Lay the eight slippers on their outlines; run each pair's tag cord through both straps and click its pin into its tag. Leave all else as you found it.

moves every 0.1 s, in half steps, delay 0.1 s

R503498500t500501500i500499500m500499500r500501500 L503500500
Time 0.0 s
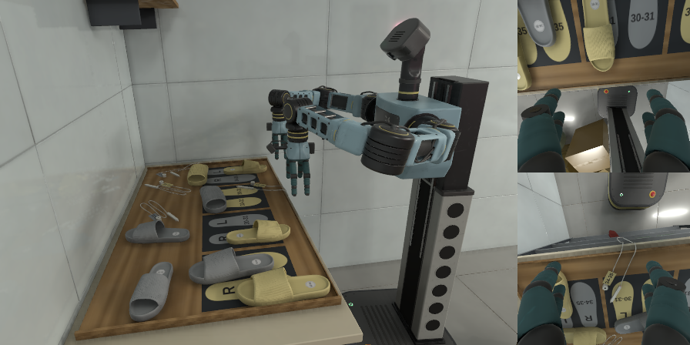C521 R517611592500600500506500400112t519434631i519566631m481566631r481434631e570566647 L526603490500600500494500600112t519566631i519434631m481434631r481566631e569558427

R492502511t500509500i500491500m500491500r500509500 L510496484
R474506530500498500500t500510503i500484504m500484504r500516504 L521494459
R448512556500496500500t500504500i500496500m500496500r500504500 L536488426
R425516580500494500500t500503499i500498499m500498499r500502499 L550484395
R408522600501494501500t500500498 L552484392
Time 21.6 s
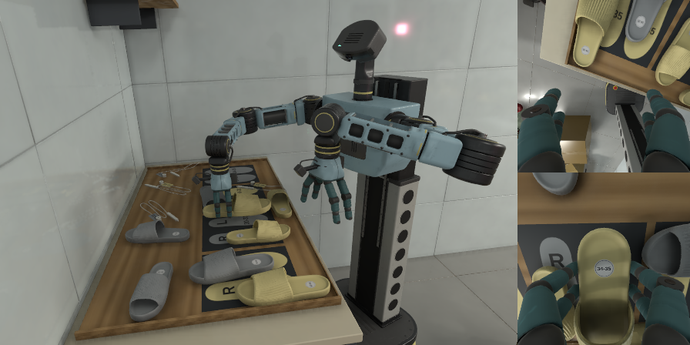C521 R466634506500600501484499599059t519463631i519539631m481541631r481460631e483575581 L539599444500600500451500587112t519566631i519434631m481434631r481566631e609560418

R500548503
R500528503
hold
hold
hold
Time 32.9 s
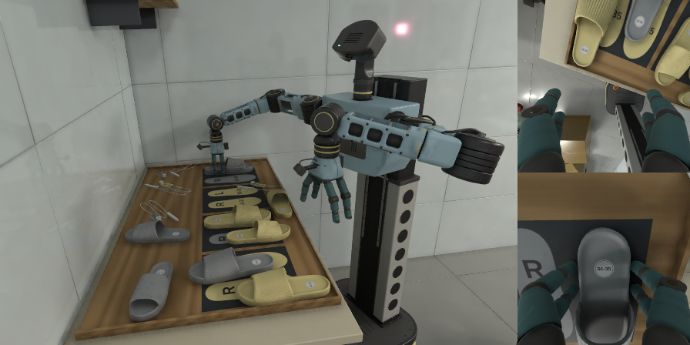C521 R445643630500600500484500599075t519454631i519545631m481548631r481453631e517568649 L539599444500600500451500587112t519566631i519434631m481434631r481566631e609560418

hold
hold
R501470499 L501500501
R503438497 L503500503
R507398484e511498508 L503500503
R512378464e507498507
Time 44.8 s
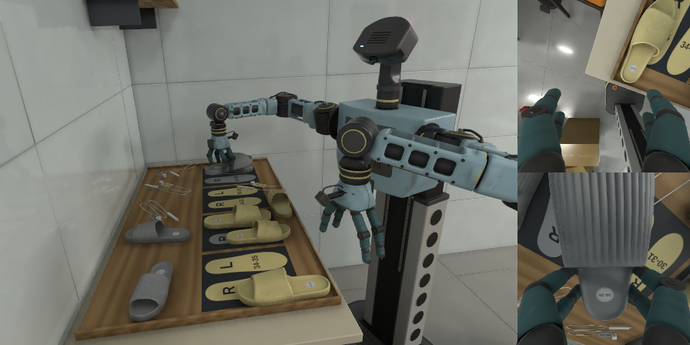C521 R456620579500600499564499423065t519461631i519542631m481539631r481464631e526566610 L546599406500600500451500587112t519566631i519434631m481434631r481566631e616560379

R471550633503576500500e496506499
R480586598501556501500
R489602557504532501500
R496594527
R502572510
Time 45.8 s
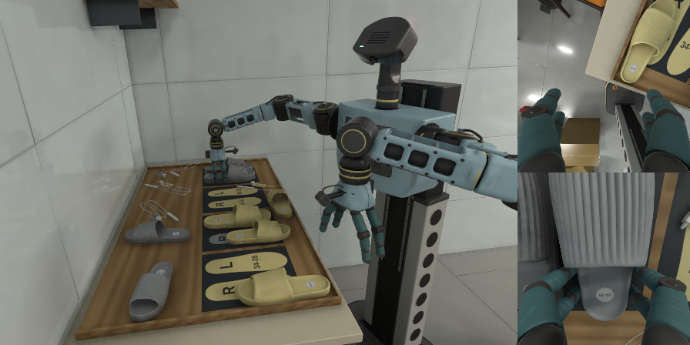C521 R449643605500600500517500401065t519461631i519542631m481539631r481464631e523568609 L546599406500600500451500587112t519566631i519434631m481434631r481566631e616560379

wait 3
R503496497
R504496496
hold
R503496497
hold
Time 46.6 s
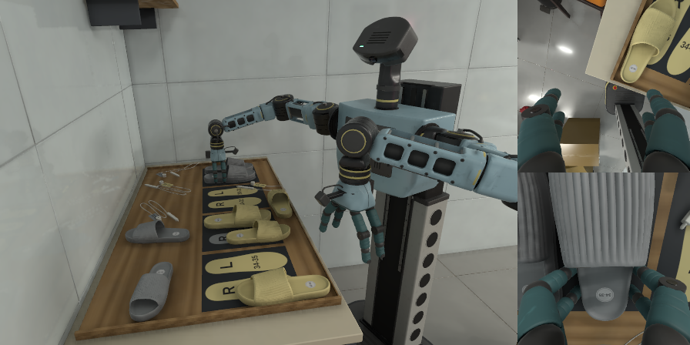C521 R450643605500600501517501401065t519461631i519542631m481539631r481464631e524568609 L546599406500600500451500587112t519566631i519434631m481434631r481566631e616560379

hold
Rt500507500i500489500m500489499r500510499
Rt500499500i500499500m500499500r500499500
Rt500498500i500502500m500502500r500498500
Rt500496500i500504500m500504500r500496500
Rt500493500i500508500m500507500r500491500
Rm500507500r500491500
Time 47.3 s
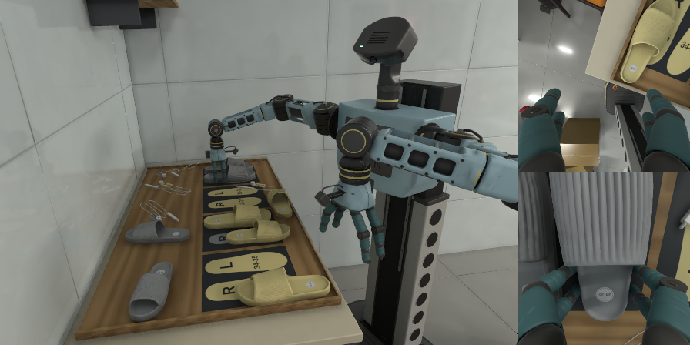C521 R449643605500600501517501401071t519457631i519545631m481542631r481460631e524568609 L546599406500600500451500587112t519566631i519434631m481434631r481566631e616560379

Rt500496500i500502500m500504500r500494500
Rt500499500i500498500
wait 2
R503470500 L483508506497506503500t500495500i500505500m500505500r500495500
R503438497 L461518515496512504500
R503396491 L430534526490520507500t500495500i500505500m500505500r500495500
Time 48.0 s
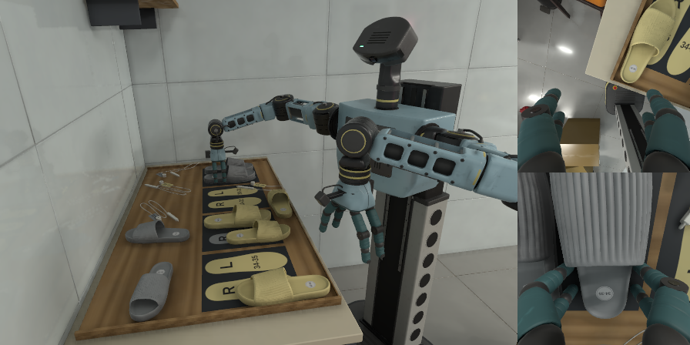C521 R450642605500600501517501401078t519452631i519547631m481547631r481453631e524568609 L546599406500600500451500587112t519565631i519435631m481435631r481565631e616560379

R503372477500498500500 L406544537489526509500t500496501i500507502m500507502r500493502
R503376436497492500500 L387552541486530511500t500487502i500520503m500520503r500480503
R504398395499486499500 L380556545485532513500t500500499i500500499m500500499r500500499
R505428357499482499500 L382556544483532514500t500503499i500496498m500496498r500504498
R506450339500478500500 L389552542485532513500
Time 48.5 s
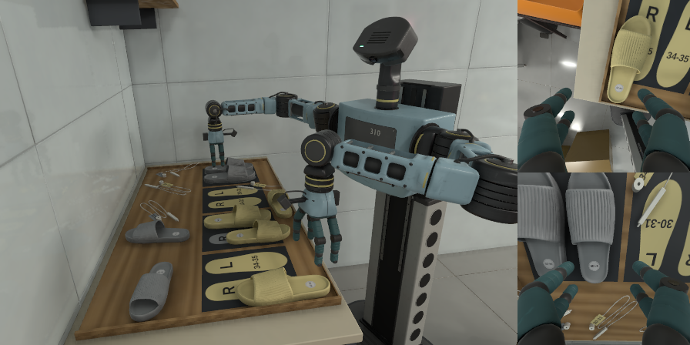C521 R450619596500600500520500402078t519452631i519547631m481547631r481453631e525566610 L526608413494600492467506594088t519553633i519449633m481449633r481551633e597562382

R512462330500478500500 L408542534489526511500i500495499m500495499
R519468329499476499500 L434530525490520510500
R533468328499476499500 L463516515
R547468331499476499500e444500454 Le489504509
R566466338497476500500e451494455 Le496494504
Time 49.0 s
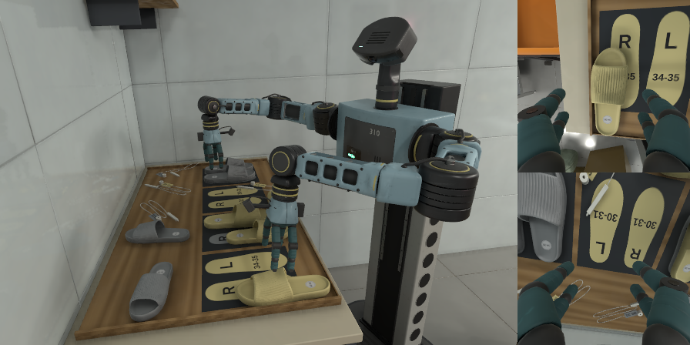C521 R452611562500600501536501407078t519452631i519547631m481547631r481453631e515568603 L508617419487598485483512598104t519560631i519440631m481440631r481559631e581564388

R580466346497476500500
R596466356497474500500
R609468366499474499500
R614468374499476499500
R613472384499478499500
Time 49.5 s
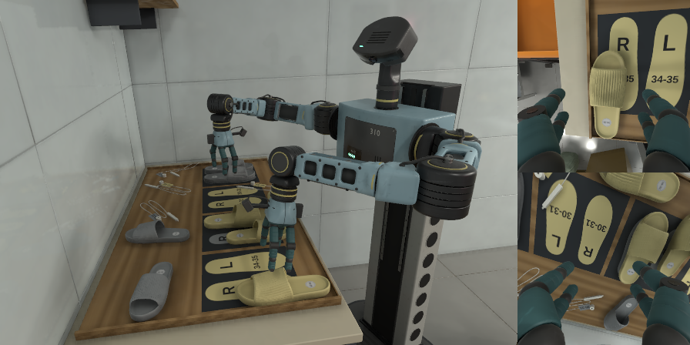C521 R468604531499600500551501414078t519452631i519547631m481547631r481453631e506567595 L507617420485598485484513598104t519560631i519440631m481440631r481559631e581563388

R595476405499482499500
R573482431499486499500
R545488460
hold
R508498494
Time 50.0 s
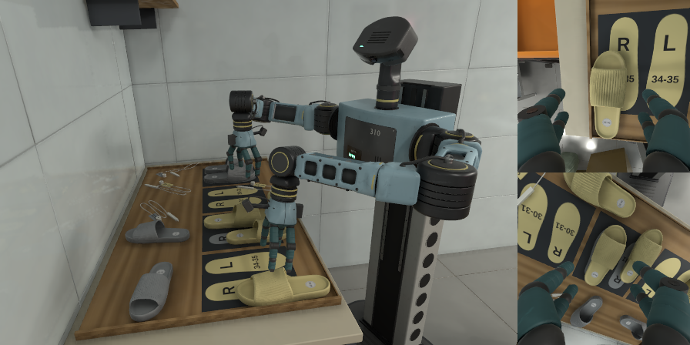C521 R485599512499600500561501421078t519452631i519547631m481547631r481453631e499566585 L507617419485598485484512598104t519560631i519440631m481440631r481559631e581563388

hold
hold
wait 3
R503500500 L503500497
hold
hold
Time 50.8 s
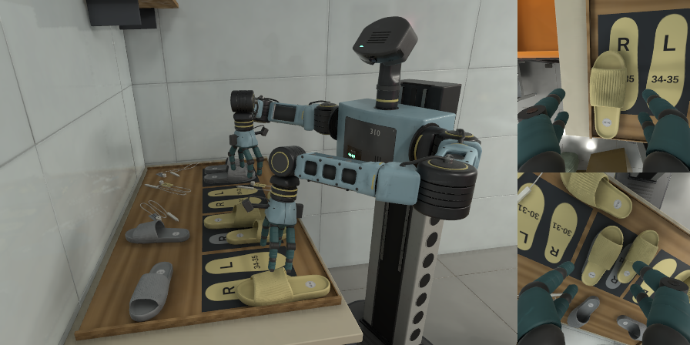C521 R486599511500600500562500421078t519452631i519547631m481547631r481453631e499566584 L507617419485598485484512598104t519560631i519440631m481440631r481559631e581563388

hold
hold
L504528501
L504560501500502500500
L503592503
L501606501
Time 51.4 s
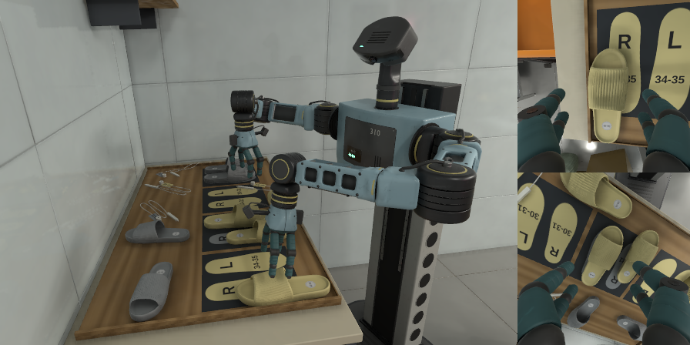C521 R486599511500600500562500421078t519452631i519547631m481547631r481453631e499566584 L507623419485598485484513598104t519560631i519440631m481440631r481559631e581565388

L504596501
L504572501501500501500
L504540501
L503518500
hold
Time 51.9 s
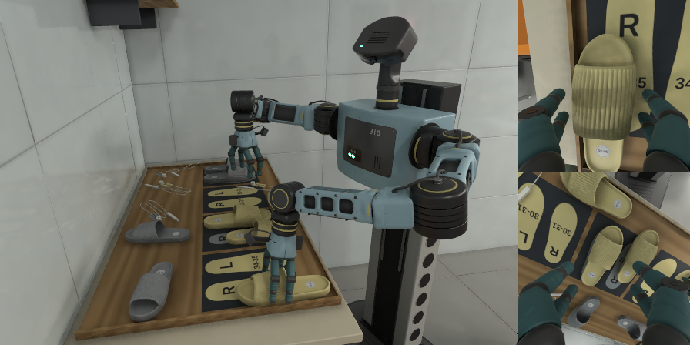C521 R486599511500600500562500421078t519452631i519547631m481547631r481453631e499566584 L507639420485598486485512598104t519560631i519440631m481440631r481559631e581572389

hold
hold
Lt500494500i500506500m500506500r500493500
Lt500488500i500512500m500512500r500487500
Lt500489500i500512500m500512500
Lt500489500i500511500m500511500r500488500
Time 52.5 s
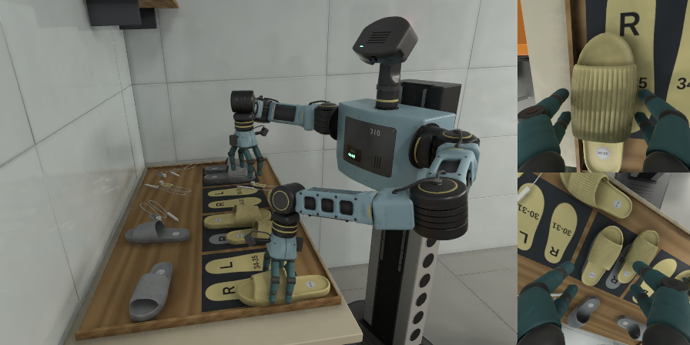C521 R486599511500600500562500421078t519452631i519547631m481547631r481453631e499566584 L507640419485598486485512598089t519552631i519447631m481447631r481552631e581573389

Lt500489500i500511500m500511500r500488500
Lt500489500i500512500m500512500r500488500
Lt500500499i500501500m500501500r500498500
Lt500496500i500508500m500508500r500492500
Lt500490500i500517500m500517500r500484499
Lt500485500i500523499m500523499r500478498
Lr500478498
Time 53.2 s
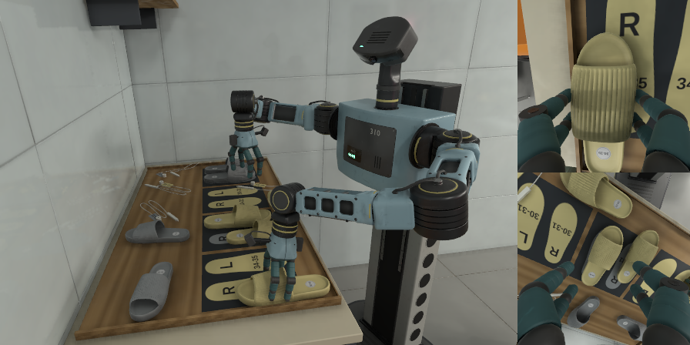C521 R486599511500600500562500421078t519452631i519547631m481547631r481453631e499566584 L507639419485598486485512598074t519545631i519454631m481455631r481543631e581573389

hold
Lr500477498
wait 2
L501474501
L501442501500498500500
L499400504501486499500
L497376511504468499500
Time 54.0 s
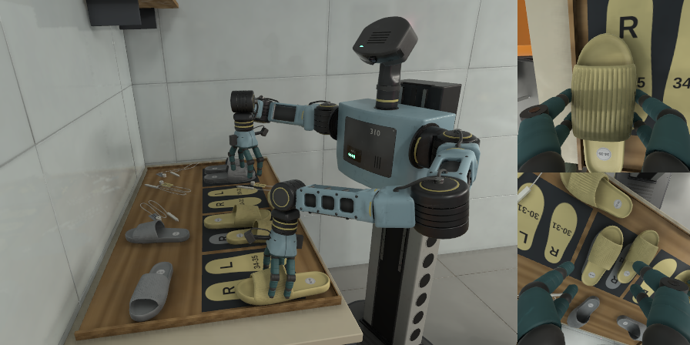C521 R486599511500600500562500421078t519452631i519547631m481547631r481453631e499566584 L507636419485598486484512598073t519544631i519455631m481455631r481543631e581571388

L492392523508440500500
L488426533513416498500
L483462537514400500500
L482484538516394498500e457496533
L482494538514392500500e459498533
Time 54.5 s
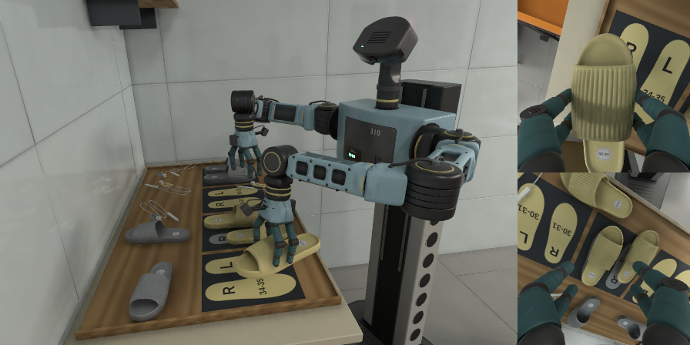C521 R486599511500600500562500421078t519452631i519547631m481547631r481453631e499566584 L505617424491599487444506583073t519544631i519455631m481455631r481543631e576565392

L484498540514392500500e465502530
L485498538513392498500e469504529
L485498538513392498500
L483500537510390498500
L483500537507390496500
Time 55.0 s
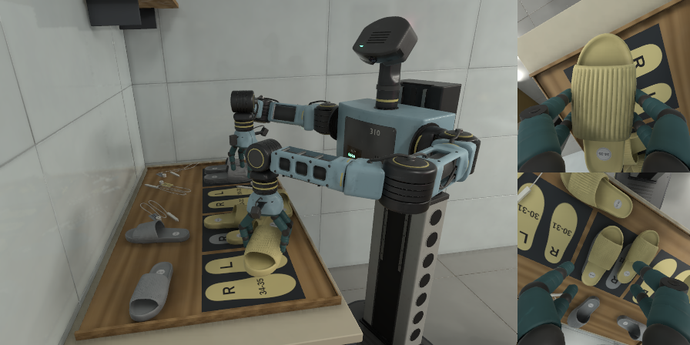C521 R486599511500600500562500421078t519452631i519547631m481547631r481453631e499566584 L502617432500600494402501519073t519544631i519455631m481455631r481543631e568565398

L485500538506390494500
L485498538506390491500
L485498538504390490500
L483498537501392487500
L483498537500392486500
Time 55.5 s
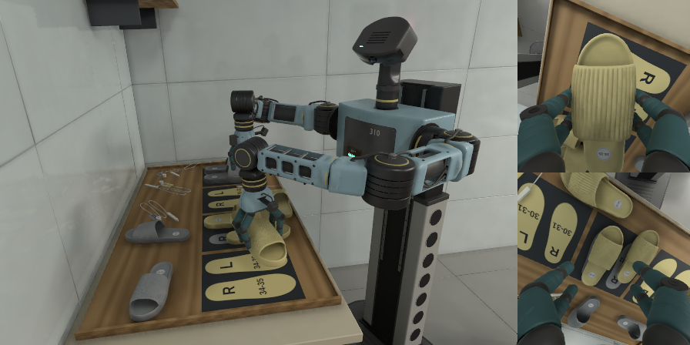C521 R486599511500600500562500421078t519452631i519547631m481547631r481453631e499566584 L498617440507600501418507443073t519544631i519455631m481455631r481543631e562566405

L483500537500392486500
L486504537500390486500
L486516534500394486500
L489552528501410487500
L492588523501430490500
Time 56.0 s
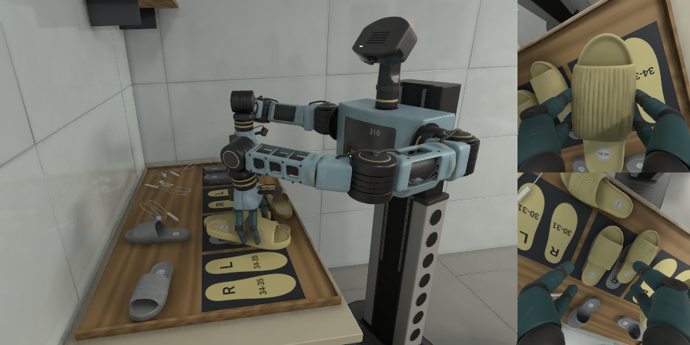C521 R486599512500600500562500421078t519452631i519547631m481547631r481453631e499566584 L494618448514599510484512402073t519544631i519455631m481455631r481543631e557567413

L496600516500456494500
L500592506
L503568503
L503550500
L504528499
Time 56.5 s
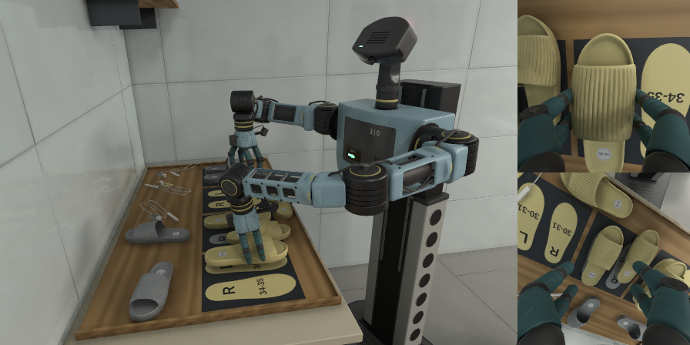C521 R486599511500600500562500421078t519452631i519547631m481547631r481453631e499566584 L492636452515598515517512402073t519544631i519455631m481455631r481543631e556576416

hold
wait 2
Lt500494500i500511500m500511500r500489499
Lt500501500i500501500m500501500r500501500
Lt500502500i500498500m500498500r500502500
Lt500504500i500496500m500496500r500504500
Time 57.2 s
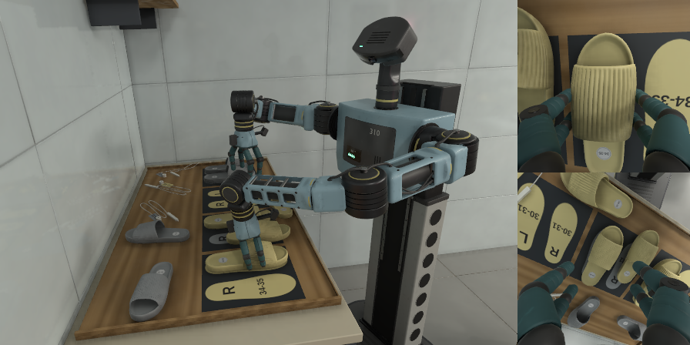C521 R486599512500600500562500421078t519452631i519547631m481547631r481453631e499566584 L492639452515598514517512402075t519545631i519454631m481454631r481544631e556577416

Lt500511500i500490500m500490500r500511500
Lt500513500i500488500m500488500r500512500
L503498500t500508500i500493500m500492500r500509500
Lt500502500m500497500
Li500501500r500501500
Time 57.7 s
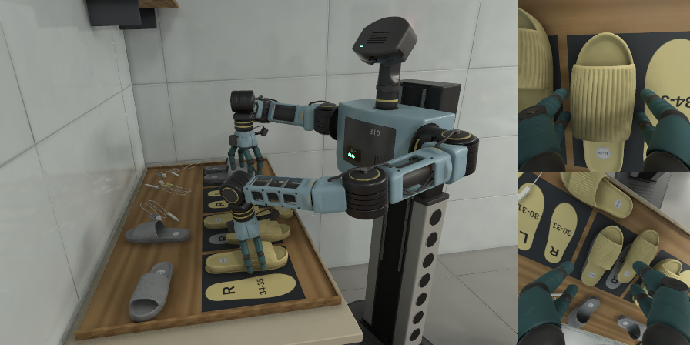C521 R486599511500600500562500421078t519452631i519547631m481547631r481453631e499566584 L493640452515598515517512402097t519557631i519443631m481443631r481556631e556577416

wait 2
R499504499500484500500t500497500i500504500m500504500r500496500e500494497 L503474500
R494508497500464500500 L504444499
R487514496500440500500t500497500r500496500 L510406493
R482520493500420500500 L524382481499500501500
R479524493500406500500 L552384455497500503500
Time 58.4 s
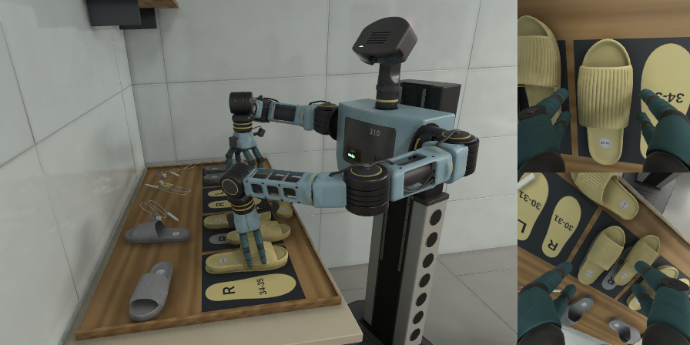C521 R485600511500600500571500429083t519450631i519550631m481550631r481451631e499565584 L493634452514598515517512402096t519557631i519444631m481443631r481556631e556574415

R477526492500400500500 L581400434494500506500
R477526492501396501500 L605426412493500507500
R476528490500396503500 L619442401490500507500
R474528492500394503500 L623454397490500507500
R474528495499396501500 L623458397492500506500
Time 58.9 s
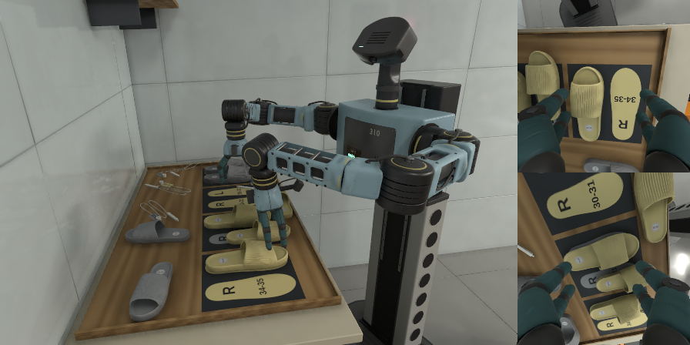C521 R479606510501600500600499498085t519449631i519551631m481551631r481449631e498568582 L508613438509599510517509402096t519556631i519444631m481443631r481556631e571565396

R474528495500396500500 L625458398492500506500
R474526495500396503500e494502489 L625458398492500506500
R474528492500394503500 L620460399490500507500
R476526493500394503500 L613464407490500504500
R476528493500394500500 L591470424492500503500
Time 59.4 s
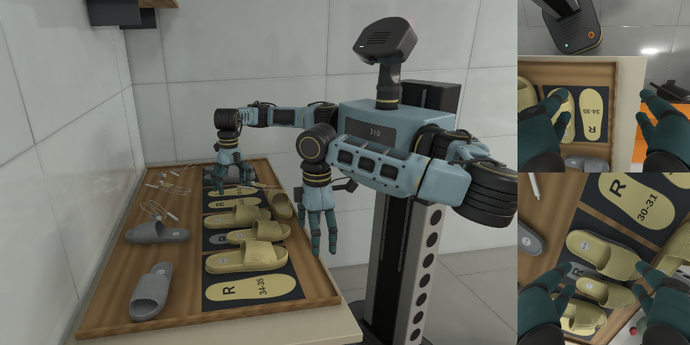C521 R473613508500600500574500567085t519449631i519551631m481551631r481449631e497570580 L533604416502600504516504401096t519556631i519444631m481443631r481556631e599563381

R474528495500396500500 L569478444493500502500
R474528495499400501500 L539486468
R474524495499406501500 L520494486
R480520497499422501500
R486514497500442500500
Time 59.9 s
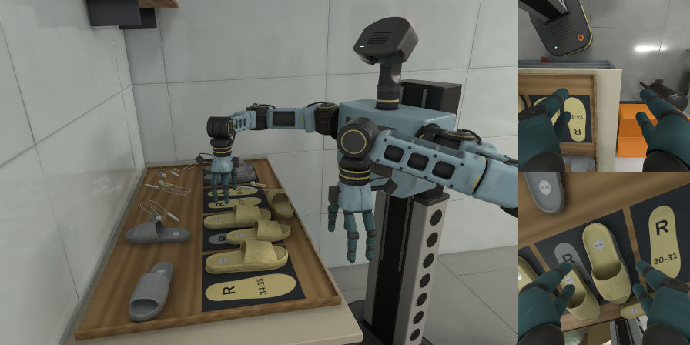C521 R468618507500600500516500599085t519449631i519551631m481551631r481449631e495572577 L546599405499600500516500401096t519556631i519444631m481443631r481556631e616563379

R493508499500466503500
hold
hold
R501498501500500500500
hold
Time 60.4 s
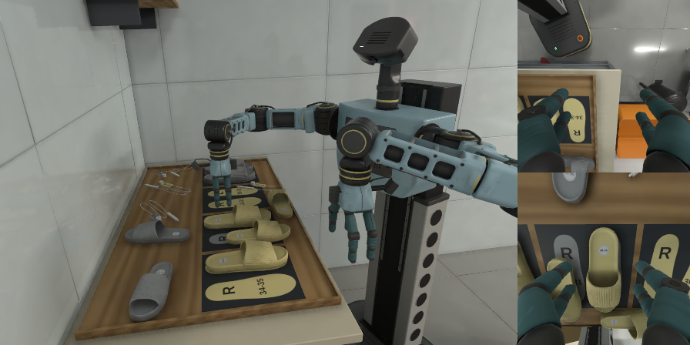C521 R466620506499600500483500598085t519449631i519551631m481551631r481449631e495572577 L546599405500600500516500401096t519556631i519444631m481443631r481556631e616563379

hold
hold
R501518501
R500540503499502499500
R501568504
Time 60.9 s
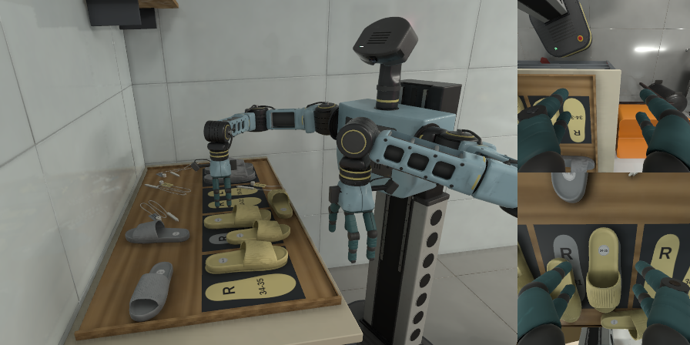C521 R466622506500600500483500599085t519449631i519551631m481551631r481449631e495573576 L546599405500600500516500401096t519556631i519444631m481443631r481556631e616563379

R501584504
R500586503
R501578501
R501560501
R504544501
